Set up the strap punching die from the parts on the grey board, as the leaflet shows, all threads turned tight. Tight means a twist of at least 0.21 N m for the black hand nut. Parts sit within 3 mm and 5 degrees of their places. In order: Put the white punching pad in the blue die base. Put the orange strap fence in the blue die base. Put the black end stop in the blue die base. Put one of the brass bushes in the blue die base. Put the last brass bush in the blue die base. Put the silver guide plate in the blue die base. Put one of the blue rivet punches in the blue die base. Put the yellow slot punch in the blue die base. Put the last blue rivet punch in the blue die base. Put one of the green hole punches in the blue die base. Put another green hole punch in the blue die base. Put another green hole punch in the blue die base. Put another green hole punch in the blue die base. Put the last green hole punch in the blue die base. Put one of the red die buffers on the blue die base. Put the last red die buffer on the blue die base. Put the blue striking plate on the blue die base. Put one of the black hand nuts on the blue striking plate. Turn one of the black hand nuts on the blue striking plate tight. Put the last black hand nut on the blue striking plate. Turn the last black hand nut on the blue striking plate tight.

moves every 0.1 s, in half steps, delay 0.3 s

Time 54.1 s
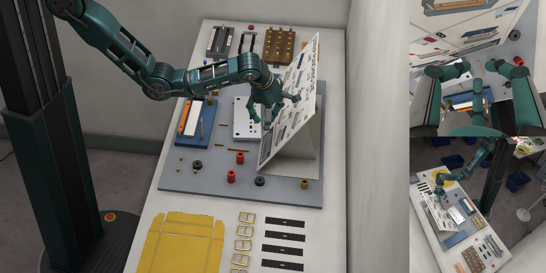C542 R542794595500600500416500446029t500477652i520512652m480512652e464755594

Re510524497
Re512526499
R500498500e513526497
Re513526497
Re513526497
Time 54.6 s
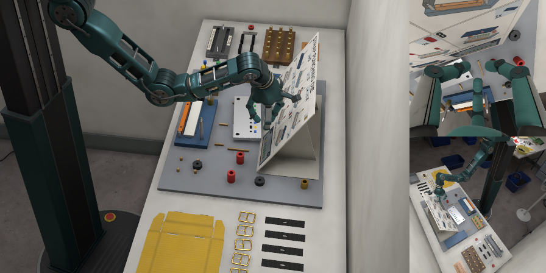C542 R542793595500600500416500446029t500477652i520512652m480512652e466761594

Re513526497
Re516524498
Re516524498
Re516524498
Re516524498
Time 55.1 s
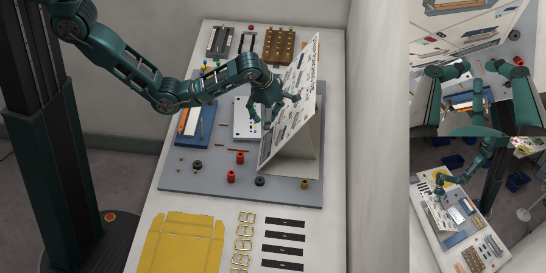C542 R542793595500600499416500446029t500477652i520512652m480512652e470768593

Re516522498
R500500500e516522498
Re516522498
R500500500e516518498
Re512514499
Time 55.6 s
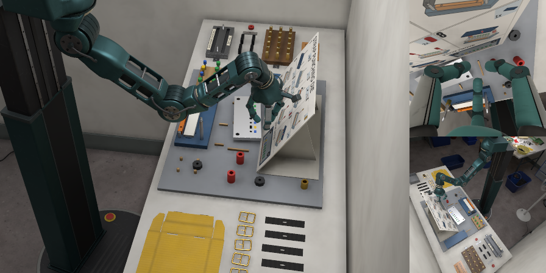C542 R542793595500600500416500447029t500477652i520512652m480512652e474775593

Re509510498
Re506508498
R500502500
Re503504500
hold
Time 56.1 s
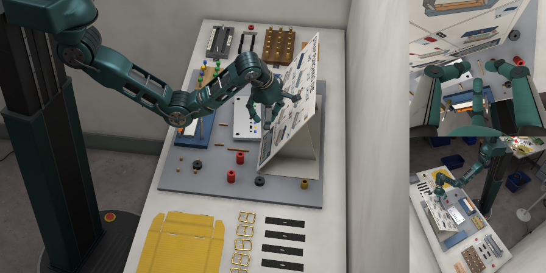C542 R542793595500600499416500446029t500477652i520512652m480512652e478779592

hold
R500500500
hold
hold
R500500470500506497500
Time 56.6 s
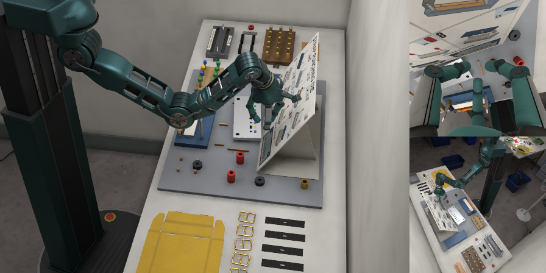C542 R542793595500600499416500446029t500477652i520512652m480512652e478780592

R501500439501514494500
R500500412502518493500
R501500399504522492500
R501502393504524492500
R508504396503524490500
R527512407503524490500
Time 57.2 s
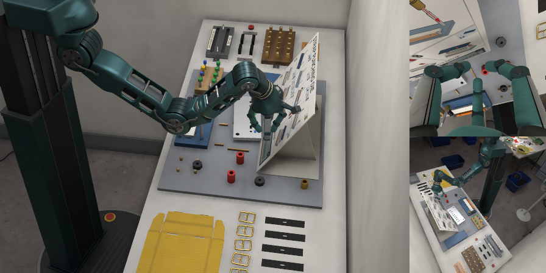C542 R542793580504600501410504456029t500477652i520512652m480512652e477781586

R548522421503524490500
R571534448504520492500
R587542476504516492500
R589548495502514493500
R580548502501512494500
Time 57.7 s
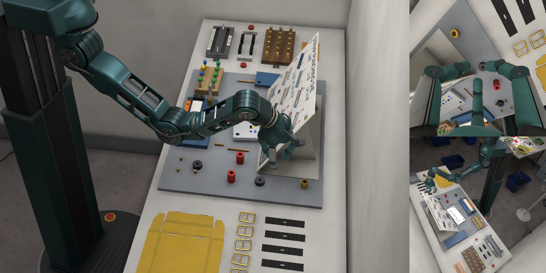C542 R550797555512599503403513477029t500477652i520512652m480512652e474778573

R552546505499508496500
R525540503
R510524503
R504508502
hold
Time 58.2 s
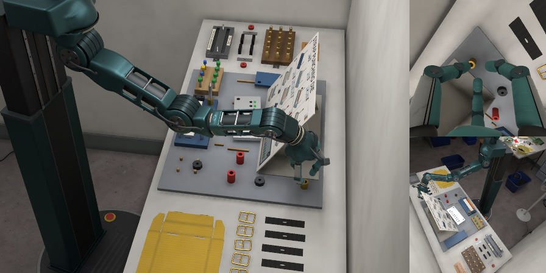C542 R569810553516599504402516488029t500477652i520512652m480512652e481767573

hold
hold
hold
R503516513
R505532526
R507544535
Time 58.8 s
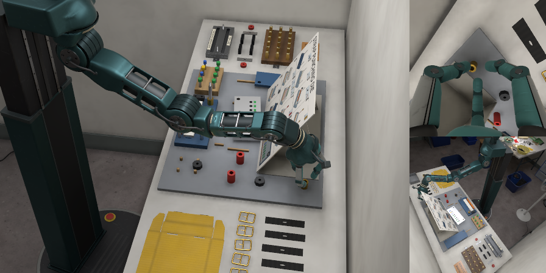C542 R569812554517599503402517488029t500477652i520512652m480512652e481767573

R508548534
R504544522
R502534506
R500520500
hold
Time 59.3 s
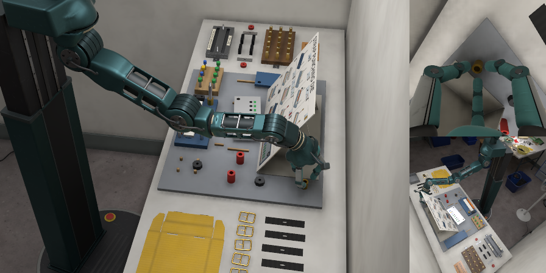C542 R571821560517599503402517488029t500477652i520512652m480512652e481770577

hold
Rt500501500i498499500m502499500
Rt500504500i496498500m504498500
hold
Rt500504500i496498500m504498500
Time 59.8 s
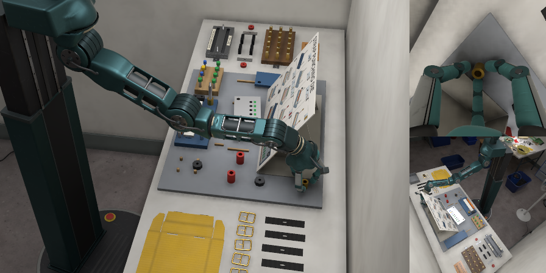C542 R571825561517599503402517488029t500477652i520512652m480512652e481770578

Rt500499500i499500500m501500500
Rt500503499i495497498m505497498
Rt500506497i490494495m509495495
Rt500511495i486492492m513492492
Rt500508497i490494495m510494495
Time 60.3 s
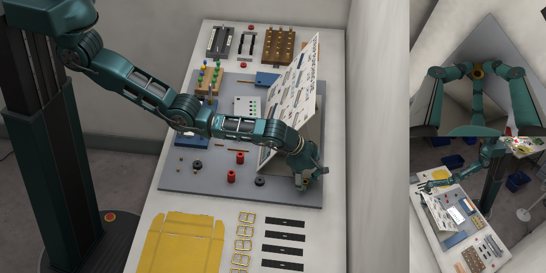C542 R571825561517599503402517488021t500481652i516510652m484509652e481770578

Ri490494495
Rm510494495
Rt500507497
Ri489494494m511494494
R498496497500500497500t500508496
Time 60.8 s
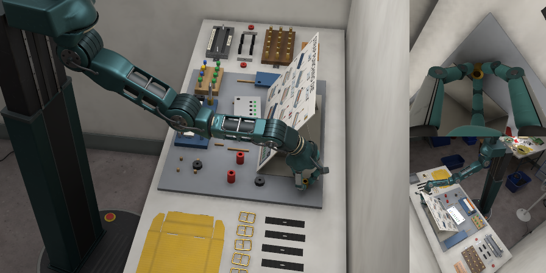C542 R571825561517599503402517488017t500483651i514508651m486508651e481770578

R486484485498494494500m512493494
R469470476497488492500i488493494
R445460474496486495500t500508496i488493493
R423460481500488500500m513493493
R410468494502492506500
R406476506503492508500
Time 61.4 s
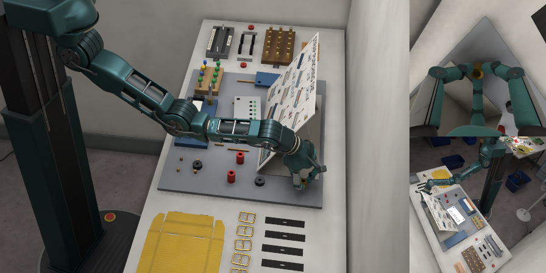C542 R568822558520598503404521483016t500483651i514508651m486508651e477776576

R407484516503490508500
R408490525502486506500
R414500539501484504500
R425510553500484503500
R451518571
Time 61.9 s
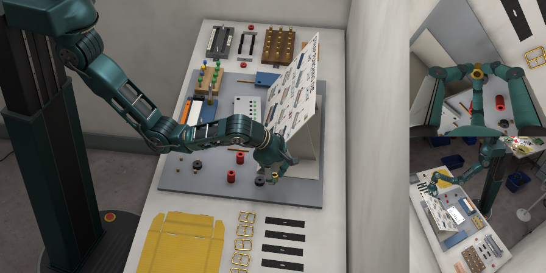C542 R545814557518598505405519474016t500483651i514508651m486508651e464791575

R475524579
R491522567501502502500
R498514547501504502500
R501506524
R500502507501500502500
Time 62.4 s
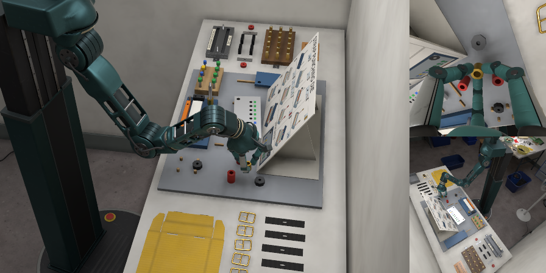C542 R528817573516598506408517465016t500483651i514508651m486508651e453802584

hold
hold
hold
R500492500e500492500
R500476500e500478500
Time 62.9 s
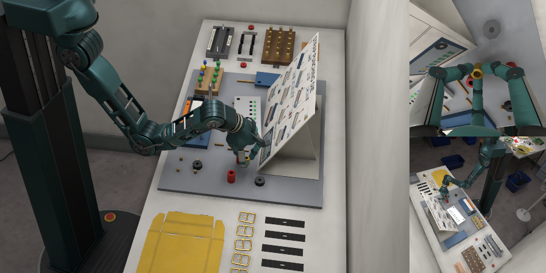C542 R528819580515599507407517466016t500483651i514508651m486508651e452803587

R500460500e500464500
R498450501t500509496i488494494e502456499
R498446501i488494494e504454499
R500454500i487494494e502458499
R502460499i487494494e500460500
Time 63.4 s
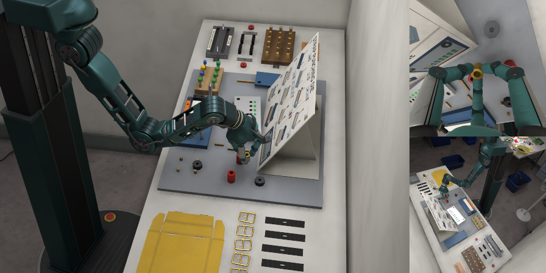C542 R528814580515599507407517466016t500483651i514508651m486508651e452799587

R500460500i487494493e500460500
R500460500i487494493e498460501
R500460500i487494493e498460501
R500468500i487495493e496462501
R500478500i487495493e494470502
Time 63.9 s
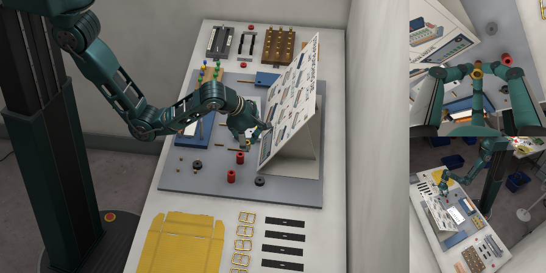C542 R528801580515599507407517466016t500484651i514508652m486508651e452787587

Ri487495493
Ri487495493
Ri487495493
Ri487495493
Ri487495493
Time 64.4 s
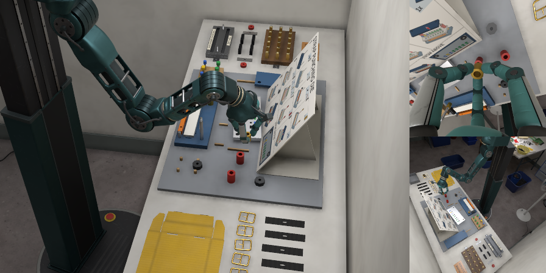C542 R528794580515599507407517466016t500484651i514508651m486508651e452778587

R489500509i487495493
R469500526500494500500i487495493
R448500545501488502500i487495493
R432498560501482502500i487495493
R424500566501476502500i487495493
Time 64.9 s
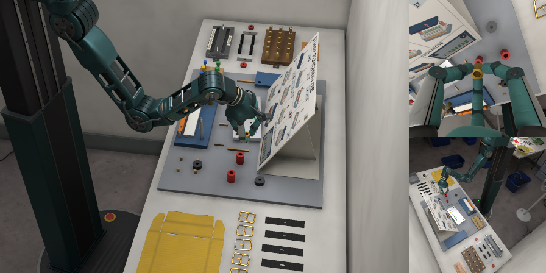C542 R526794581515599507407517466016t500484651i514508651m486508651e451779587

R423502567503470500500i487495493
R421504568501462502500i487495493
R423504567500458500500i487495493
R432502560502460499500i487495493
R450502546502466499500i487495493
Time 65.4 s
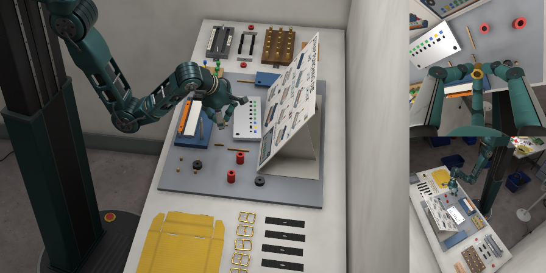C542 R506794598513599511417517446016t500484651i514508651m486508651e439785593

R469502529500476500500i487495493
Ri487495493
R498500501i487496493
Ri487496493
Ri487496493
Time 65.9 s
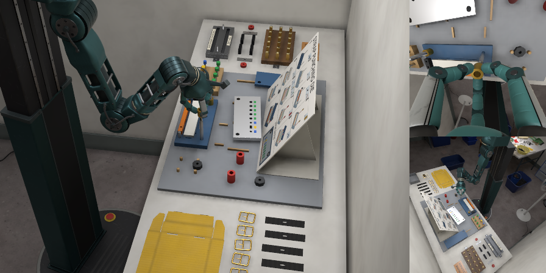C542 R492795610511599514437517424016t500484651i514508651m486508651e430789597

R500502500501498502500i487496493
R501510502500498503500i487496494
R503516500498498504500i487496494
R500520500i487496494
R500522500i487496493
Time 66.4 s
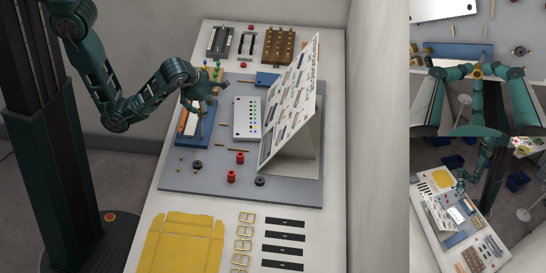C542 R492796610509599514437517424016t500484651i514508651m486508651e430789597

R500522500i487496493
R499526498i487496493
R500536500i487496494
R500544500i487496494
R498548501i487496494m513493492
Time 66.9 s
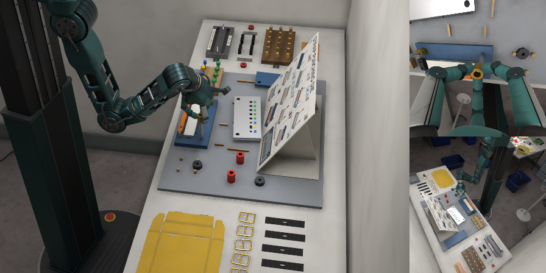C542 R493802610508599514438515423016t500484651i514508651m486508651e427789598

R498550501i487496494
R498552501i487496494
R497546500i487496494m513493493
R500534500i487496494
R500522500i487496494
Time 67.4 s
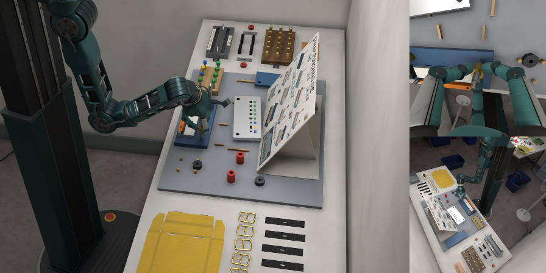C542 R493814610508599514438515423016t500484651i514508651m486508651e420790599

Ri487496494
Ri487496494
Ri487496494
Ri487496494
Rt500505498i492498497m507496496
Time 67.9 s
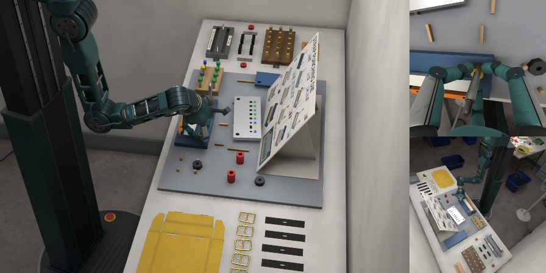C542 R493821610508599514438516423016t500483651i514508651m486508651e417791600

Rt500501500i499500500m501500500
Rt500499500i501500500m499500500
Rt500498500i501501500m499501500
Ri502501500m498501500
Rt500498500
hold
Ri502501500m499501500
Rt500498500i502501500m498501500
R500500500t500498501i502501501m498501501
Rt500498501i502501501m498501501
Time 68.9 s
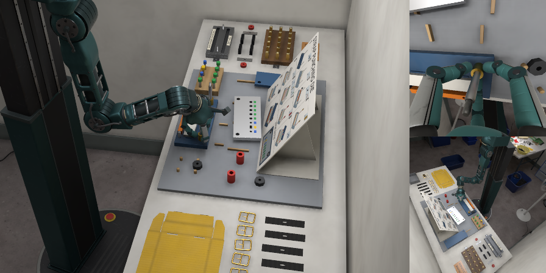C542 R493821610508599514438515423024t500480652i517510652m483510651e417791600

Rm498501501
Rt500499500
R500494500t500495500i504503500m495503500
R500480500t500490500i509505500m489506500
R500470500t500485500i513508500m486508500
R500468500t500483500i516509500m485509500
R500464500t500482500i516510500m484509500
R500458500t500482500i517510500m484509500
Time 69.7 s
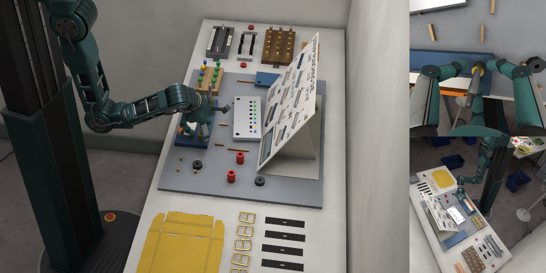C542 R493818610508599514438516423041t500471653i525514653m475515652e417791600

R500452500t500482500i516510500m484509500
R500450500t500482500i516509500m484509500
R504452502500498500500t500482500i516509500m484509500
R512458506500494500500t500486500i515509500m485509500
R519460511500492500500t500489499i510506499
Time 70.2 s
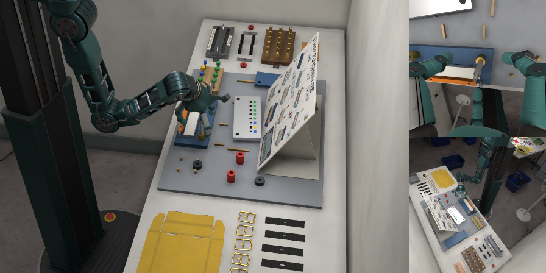C542 R492807610508599513438516423097t500443653i549528653m451528653e422790599

R521462511498492501500t500493499
R524468515497488500500t500496500
R533482520497484500500t500500501
R540492522497480500500t500501500
R541496524496480498500
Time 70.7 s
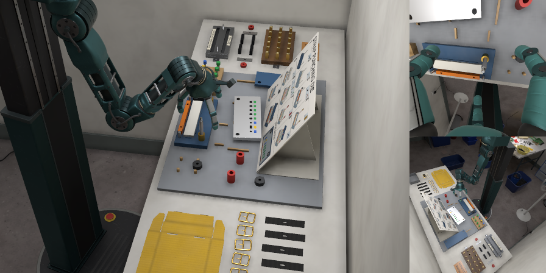C542 R497795612507599513442515420136t500423652i566538653m434538653e434787598

R542498526496480498500
R542500526496478498500
R542500526496478498500
R544502524497478500500
R542504526497476500500
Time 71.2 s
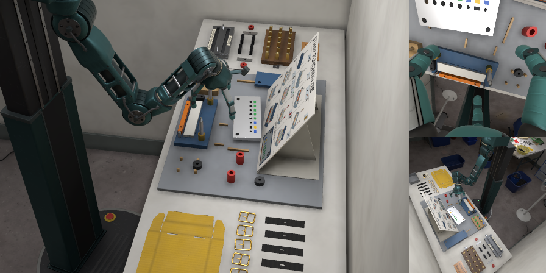C542 R507794619506599511459512410136t500424652i566538652m434538653e446783599

R538508526496474498500
R533512527496472498500
R532514528496472498500
R528516527496472498500
R521520524497472500500
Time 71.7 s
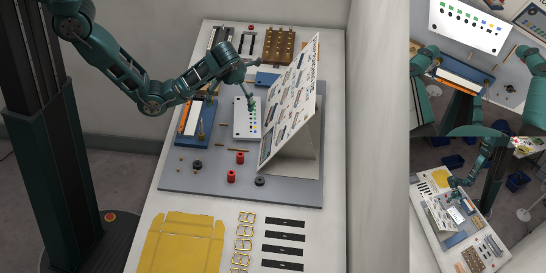C542 R519795626504600508481508402136t500423652i566538652m434538653e457777602

R515524523497472500500
R514524522497472500500
R511526521496472501500
R507528522496472501500
R503530520496472501500
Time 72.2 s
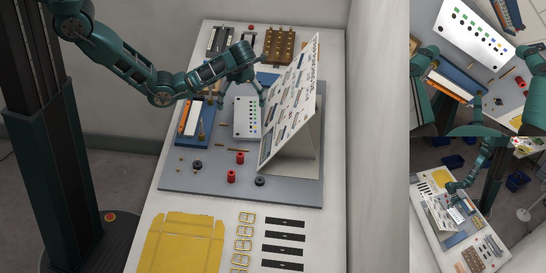C542 R525801633503600505508505400136t500423652i566538652m434538653e464771606

R502530519497472500500
R502526516497476500500
R500520510497482500500
R499516508498486501500
R499514508498488501500
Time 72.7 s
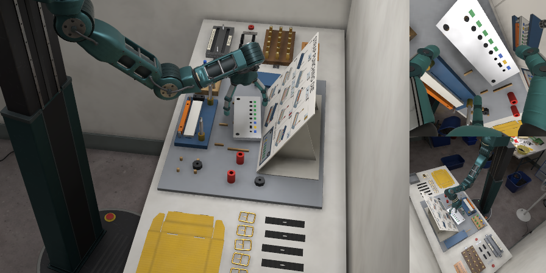C542 R526809638501600502534502406136t500423652i566538652m434538653e468767610

R500510507498492501500
R500506503500496500500
hold
hold
hold
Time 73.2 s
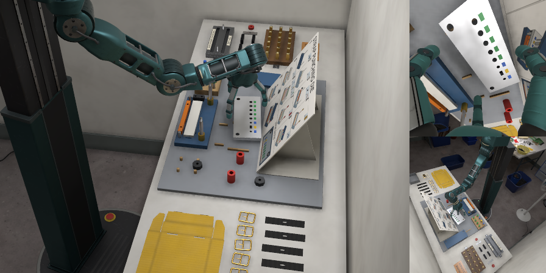C542 R526813641500600500545500411136t500423652i566538652m434538653e470765613

R502524499
R502548499
R500554497497500500500
R500548500
R498530501
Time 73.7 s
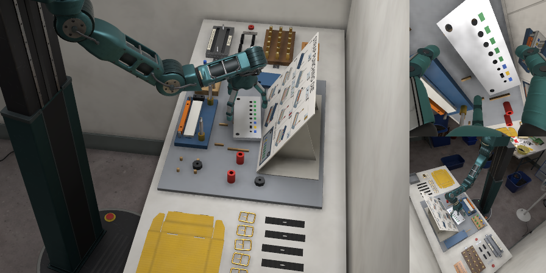C542 R526816640500600500545500411136t500423652i566538652m434538653e470765612

R496514501
R494506499
R493504500
R496506501
R498506501
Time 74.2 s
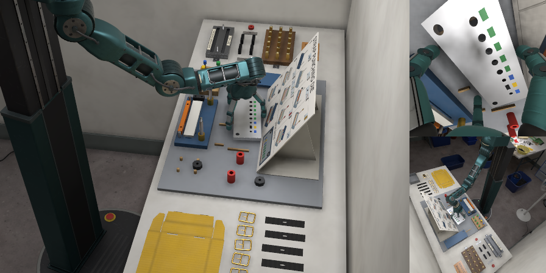C542 R526825640500600499545499411136t500423652i566538652m434538653e469766613

R500504500i498499501
hold
Ri497498501
Rt500503500i498499501m501499499
Rt500509501m506496500
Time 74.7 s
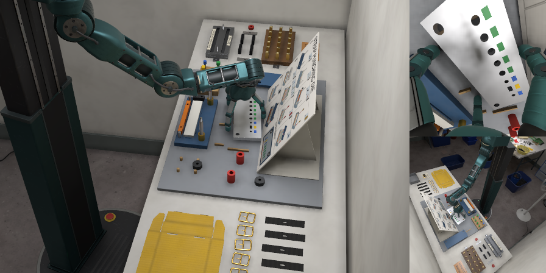C542 R525827641500600499545499411137t500424652i568539652m434538653e468767613

Rt500512501m510494500
Rt500509500m510494500
Rt500506500m510494500
Ri499499501m510494500
Rt500503500m510494500
Rt500504500m510494500
Rt500505500i499500500m499500500
